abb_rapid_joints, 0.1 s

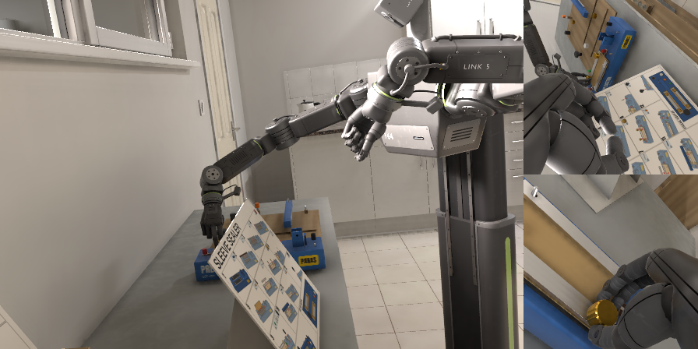R joints 64 52 -83 61 119 -53 -72, 572 -325 84, 0 -1 -100, 45 90 -1, 19, tips 12 23 105, 21 55 105, 5 55 105, -8 34 55, -18 33 49. L joints 123 76 -111 113 122 -64 -92, 471 268 368, 57 -2 -82, 34 92 21, 0, tips 15 -31 91, 16 -48 92, 6 -37 62, -8 -34 56, -18 -33 50. Torso joints 792. Base. Camera 1009 1031 535, -40 -90 -18, -90 42 -13
T_ROB_R: MoveAbsJ [64.4,51.5,-83.2,60.8,119.2,-53.3,-72.0], vmax, fine, tool0;
T_ROB_R: g_MoveTo 19.5;
T_ROB_R: Set_thumb [12.1,22.9,104.6];
T_ROB_R: Set_index [20.5,54.8,105.4];
T_ROB_R: Set_middle [5.5,55.1,104.9];
T_ROB_R: Set_ring [-8.0,33.8,54.9];
T_ROB_R: Set_little [-17.9,32.5,49.4];
T_ROB_L: MoveAbsJ [123.3,76.2,-111.4,112.7,121.8,-64.1,-92.3], vmax, fine, tool0;
T_ROB_L: g_MoveTo 0.0;
T_ROB_L: Set_thumb [14.8,-31.0,90.6];
T_ROB_L: Set_index [16.0,-47.6,92.0];
T_ROB_L: Set_middle [5.6,-36.8,62.4];
T_ROB_L: Set_ring [-8.5,-34.0,55.5];
T_ROB_L: Set_little [-18.3,-33.2,50.2];
Set_torso [792.4];
Set_base [0.0,0.0,0.0];

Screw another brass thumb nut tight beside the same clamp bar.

T_ROB_R: MoveAbsJ [64.4,47.4,-80.6,52.7,121.5,-63.6,-86.0], vmax, fine, tool0;
T_ROB_R: g_MoveTo 5.3;
T_ROB_R: Set_thumb [12.5,23.9,104.4];
T_ROB_R: Set_index [19.8,53.4,105.1];
T_ROB_R: Set_middle [5.5,52.7,105.0];
T_ROB_R: Set_ring [-8.0,33.9,55.3];
T_ROB_R: Set_little [-17.8,32.6,49.7];
T_ROB_L: MoveAbsJ [123.4,76.3,-111.4,112.8,121.8,-64.1,-92.3], vmax, fine, tool0;
T_ROB_L: Set_thumb [14.8,-31.1,90.7];
T_ROB_L: Set_index [16.0,-47.7,92.1];
T_ROB_L: Set_middle [5.5,-36.8,62.5];
T_ROB_L: Set_ring [-8.5,-34.0,55.6];
T_ROB_L: Set_little [-18.2,-33.2,50.2];
